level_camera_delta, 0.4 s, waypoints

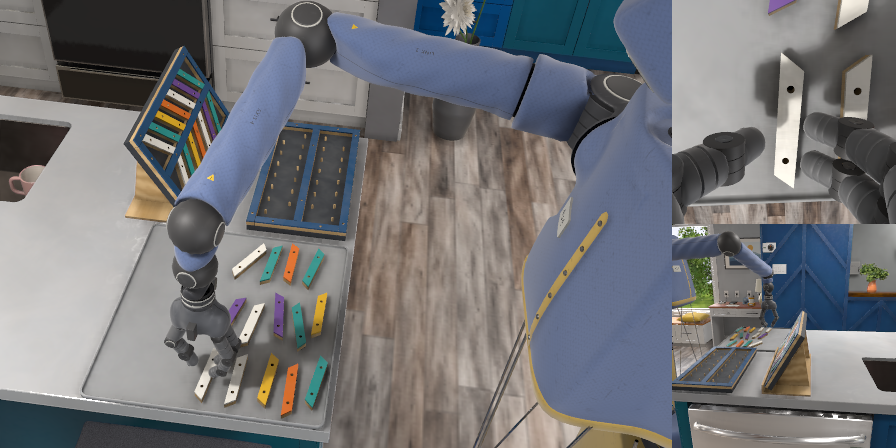R -179 1170 870, 0 100 0, 98 0 -22, 26, tips 0 -25 176, 15 23 178, -15 24 178. Base. Camera 2149, 4 67 74, 100 -6 0

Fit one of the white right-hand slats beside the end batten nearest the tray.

R504533500500500500499i500500500m500501500 B500500500
